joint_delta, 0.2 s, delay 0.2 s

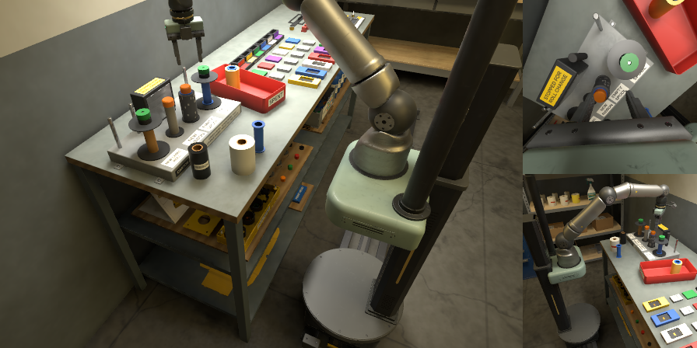R joints 11 43 15 56 -10 82 50, 685 -42 1103, 0 0 -100, -74 -67 0, 58. Torso joints 536. Base. Camera 21 812 1546, 32 -67 -67, -91 -42 -1

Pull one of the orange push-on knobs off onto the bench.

R480510527563476434396500 B500500500
